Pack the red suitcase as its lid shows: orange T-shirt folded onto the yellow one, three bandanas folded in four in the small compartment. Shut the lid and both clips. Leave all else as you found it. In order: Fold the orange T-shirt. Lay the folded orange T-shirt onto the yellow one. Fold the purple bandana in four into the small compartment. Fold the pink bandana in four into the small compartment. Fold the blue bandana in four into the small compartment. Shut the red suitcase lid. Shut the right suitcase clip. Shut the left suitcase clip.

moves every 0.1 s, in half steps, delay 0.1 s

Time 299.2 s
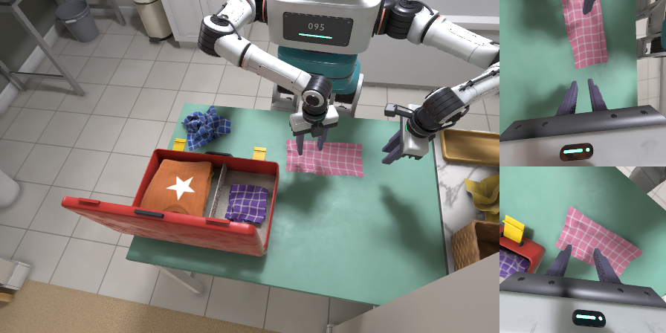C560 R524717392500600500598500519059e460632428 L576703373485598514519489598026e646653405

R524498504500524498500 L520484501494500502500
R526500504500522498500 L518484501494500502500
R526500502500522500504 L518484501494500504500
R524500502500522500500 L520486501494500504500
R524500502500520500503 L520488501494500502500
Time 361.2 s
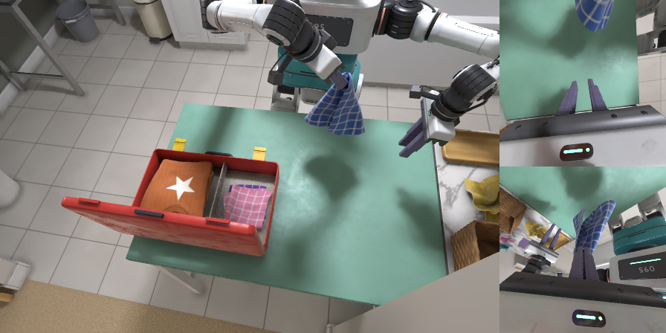C560 R538643391553582523453506588002e464618433 L585695373480598504519500598026e655652415

hold
hold
hold
hold
hold
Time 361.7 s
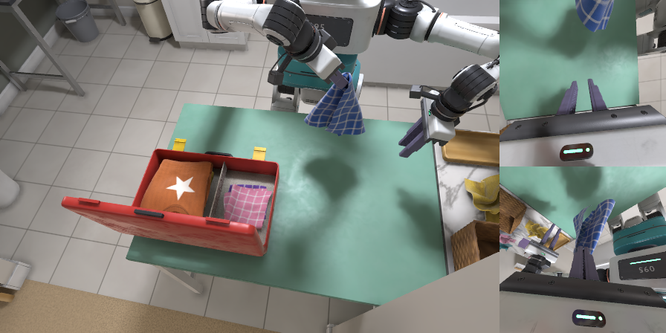C560 R538643391553582523453506588002e464618433 L585695373480598504519500598026e655652415

hold
hold
hold
hold
hold
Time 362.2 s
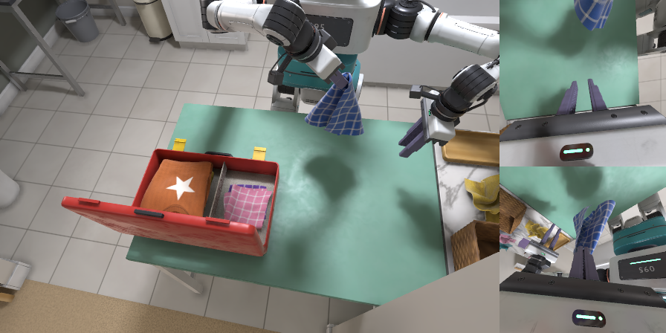C560 R538643391553582523453506588002e464618433 L585695373480598504519500598026e655652415

hold
hold
R494498498500500504500 L496498504500498508508
R490498499499502508500 L492496506501496516500
R488498499497502508500 L493496508503496520500
R484498497495502510500 L489494511503496524500
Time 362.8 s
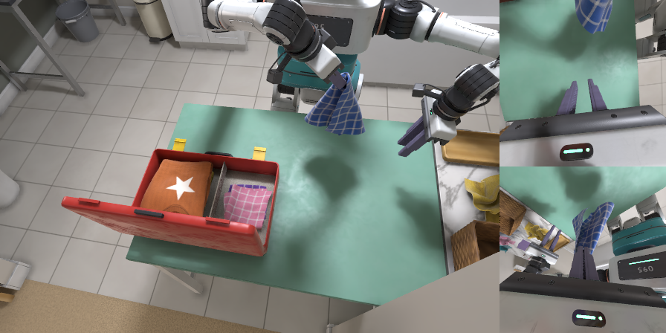C560 R537643390551583522454505588002e465618433 L585695374474596504517501599026e657653417

R482498497495502512500 L487492511504496526500
R484496499495502512500 L487492513504496526500
R484496497495502512500 L483492513504494528500
R482496497495502514500 L481490513504494530500
R482498499495502514500 L481488515504494530500
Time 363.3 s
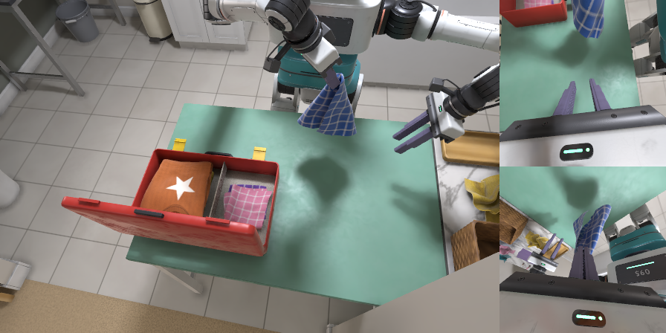C560 R532642390542589517455504589002e466614435 L581693377452587505513501599034e663655426

R482498499495502514500 L481488515506494530500
R480498497495504514500 L477488515504494530500
R480498497495504512500e505482510 L477488515502494530500
R480496499495502512500e507480510 L477486515502494530500
R482496499495502514500 L475484516502494530500
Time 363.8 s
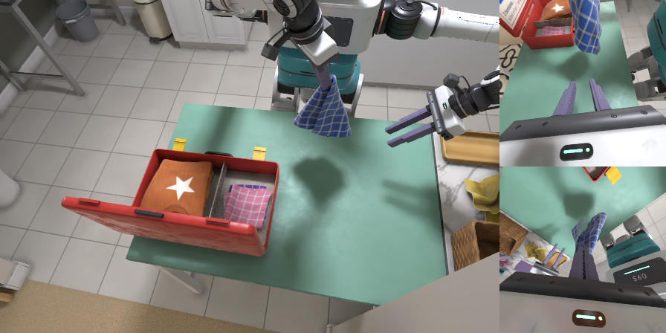C560 R527642389531594512457503590002e468610438 L575690381429570504507501600034e668655437

R484498497495502514500 L473484516502494528500
R484498497495502512500 L475484516502494526500
R482498499497502510500 L475484516502494526500
R484498499497502510500 L477484513499494524500
R486498497497502510500 L477486513499496522500e507504520
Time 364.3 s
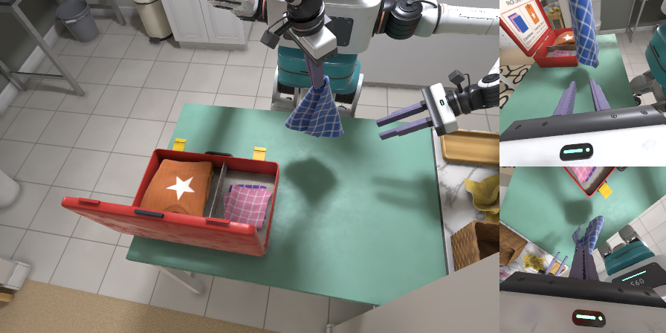C560 R522641389519598507458502591002e470607440 L568685385413550500501500600034e671654446

R488498499497502510500 L479488511501496518500e505506516
L488492507501498512500e502504508
hold
hold
hold
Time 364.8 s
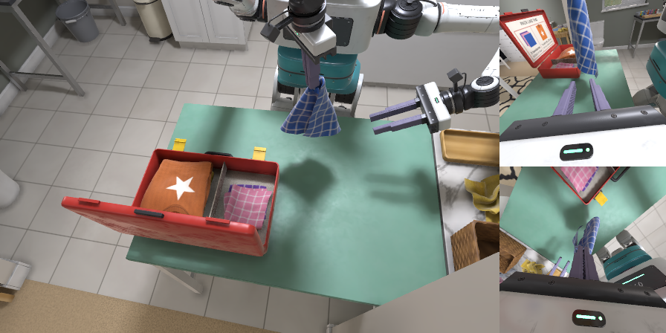C560 R520640388513599505459501591002e471605441 L564683388407537498498500600034e671655450

hold
hold
hold
hold
hold
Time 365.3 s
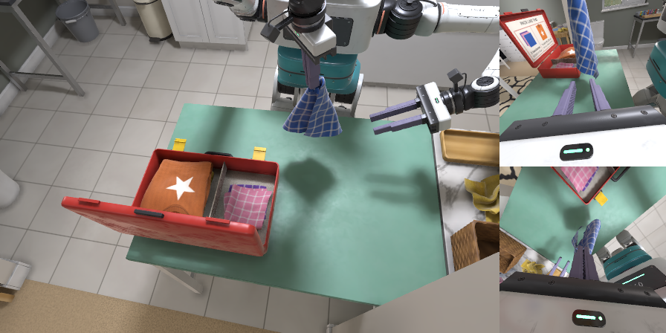C560 R520640388513599505459501591002e471605441 L564683388407538498498500600034e671655450

hold
hold
hold
hold
hold
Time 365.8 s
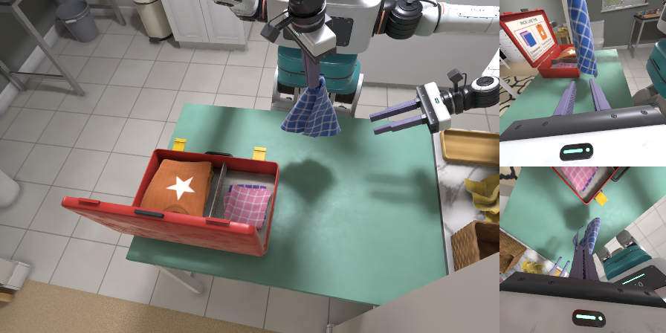C560 R520640388513599505459501591002e471605441 L564683388407538498498500600034e671655450

hold
hold
hold
hold
hold
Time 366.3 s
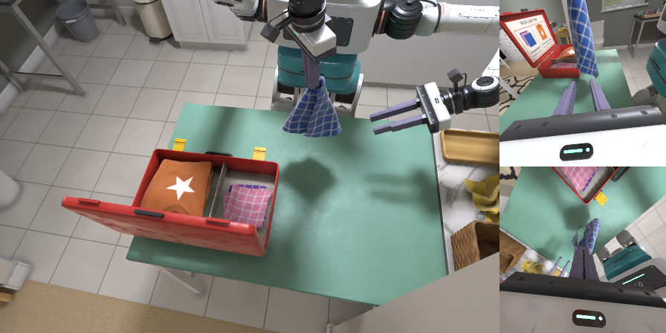C560 R520640388513599505459501591002e471605441 L564683388407538498498500600034e671655450

hold
hold
hold
hold
hold
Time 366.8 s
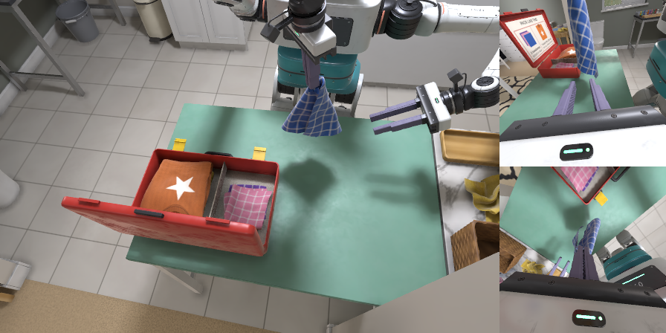C560 R520640388513599505459501591002e471605441 L564683388407538498498500600034e671655450

hold
hold
hold
hold
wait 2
R500500500500510500500
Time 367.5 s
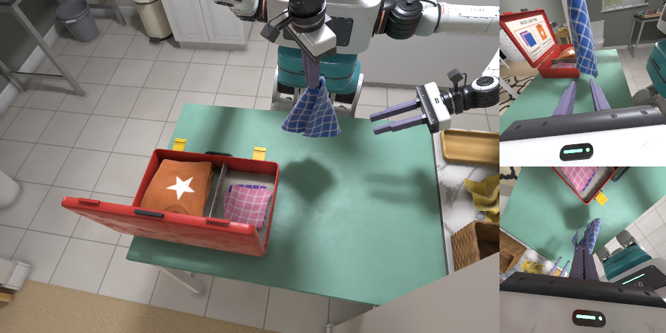C560 R520640388513599505459501591002e471605441 L564683388407538498498500600034e671655450

R500500500500520500500
R500498500500526500500
R500498498500528500500
R502500498500528500500
R502500500500530500500
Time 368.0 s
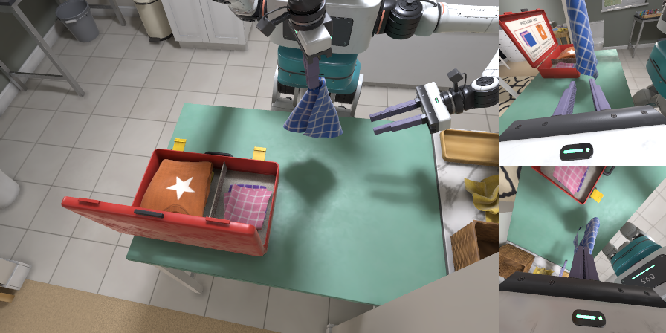C560 R520640388514599502479501598002e470604442 L564683388407538498498500600034e671655450

R502498500500530500500
R502498500500530500500
R500498498500532500500
R500500498500534500500
R502500500500534500500
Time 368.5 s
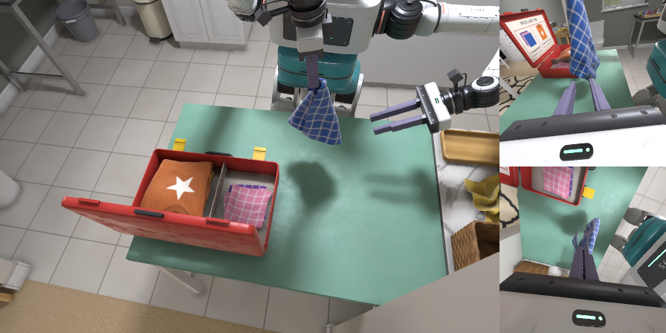C560 R520640388514599498508501600002e468603444 L564683388407538498498500600034e671655450

R502498500500534500500
R502498498498534500500e501486516
R502500498500534500500
R502498500500536500500
R502498500500536500500
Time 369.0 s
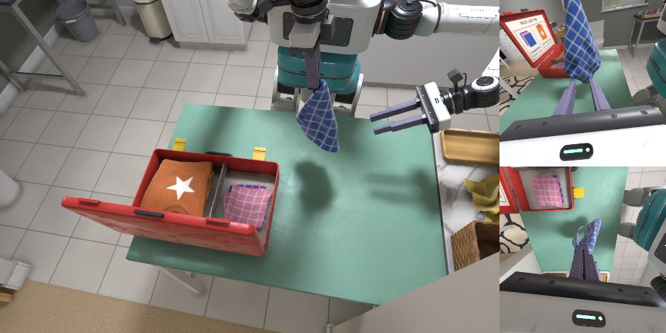C560 R521640388512599494540501592002e468600447 L564683388407538498498500600034e671655450

R502498500500538500500
R502498500500538500500
R502500500500538500500
R502500498500538500500
R502498498500538500500
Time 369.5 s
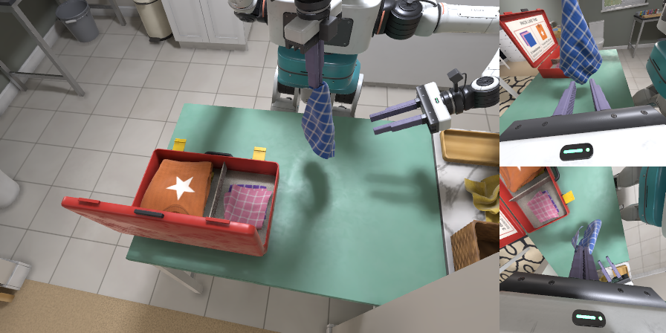C560 R521639388509599490570501572002e470597449 L564683388407538498498500600034e671655450

R502498500500538500500
R500498500498538500500e511486513
R502498500498538500500
R502500498500538500500
R502500498500536500500
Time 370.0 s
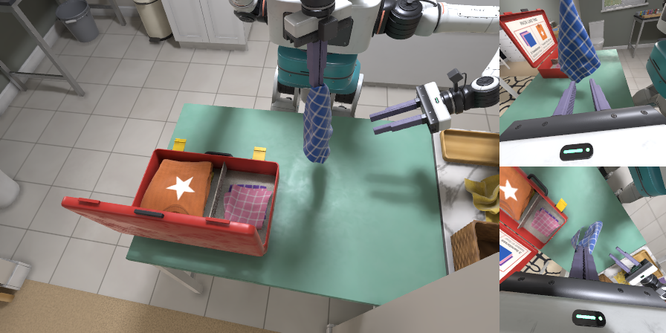C560 R522639388505599486591502542002e473595452 L564683388407538498498500600034e671655450

R500498498500536500500
R502498500500538500500
R502498500500538500500
R502498500500536500500
R500498500500536500500
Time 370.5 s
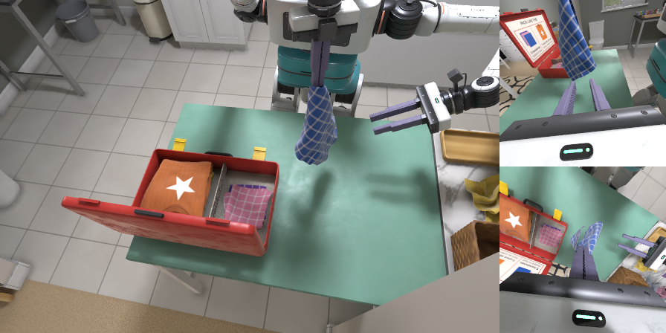C560 R522639387500599486600501508002e477593453 L564683388407538498498500600034e671655450

R500500498500536500500e522494507
R502500498500536500500
R504498500500534500500
R502500500500532500500
R500498498500532500500
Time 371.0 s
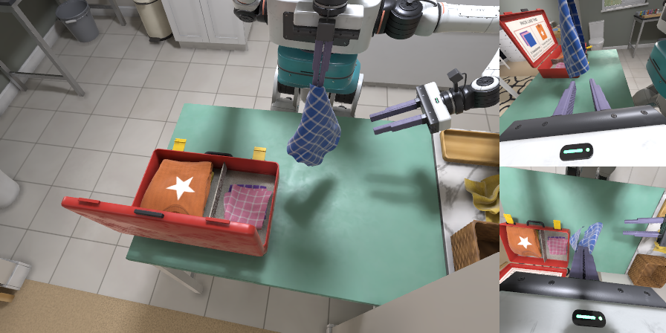C560 R523638387495599487597501475002e483593454 L564683388407538498498500600034e671655450

R500500500500532500500
R502500500500532500500
R502498500500532500500
R502498498500530500500
R500500498500528500500
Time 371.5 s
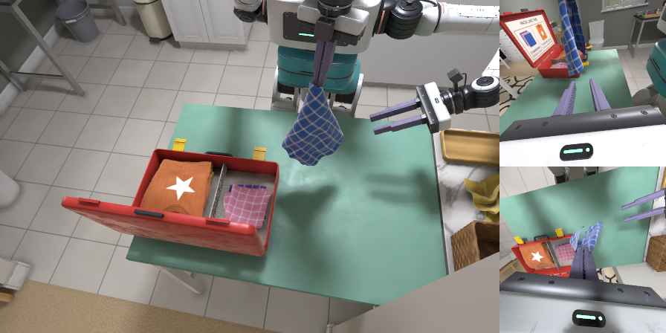C560 R523638387492599489585501447002e487593453 L564683388407538498498500600034e671655450

R502500500500526500500
R502500500500526500500e507508492
R502500500500524500500
R500500500500514500500
hold
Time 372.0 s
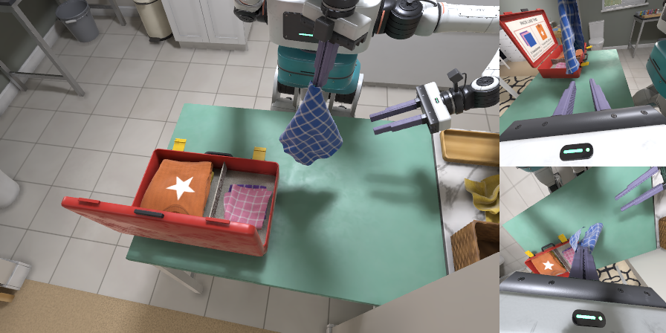C560 R523638387490599491570501429002e490595452 L564683388407538498498500600034e671655450

hold
hold
hold
hold
hold
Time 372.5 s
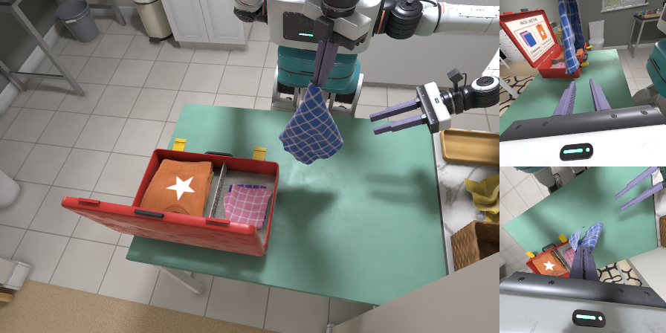C560 R523638387489599491570501428002e491595452 L564683388407538498498500600034e671655450

hold
hold
hold
hold
hold
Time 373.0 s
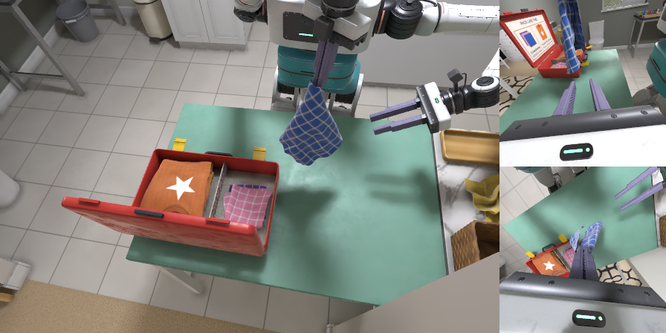C560 R523638387489599491570501428002e491595452 L564683388407538498498500600034e671655450

hold
hold
hold
hold
hold
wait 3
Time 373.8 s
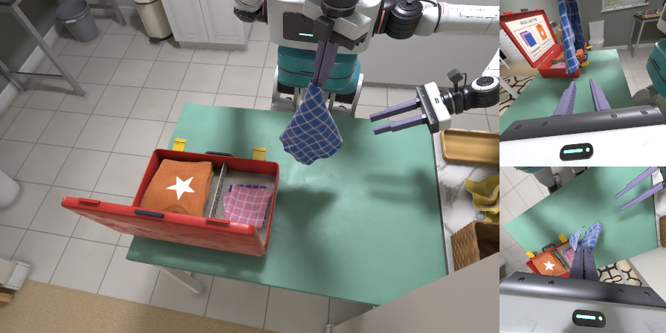C560 R523638387489599491570501428002e491595452 L564683388407538498498500600034e671655450

hold
hold
L486490505494500502494
L474482508488502505500
L468478508486504507500
L464480508484504507500
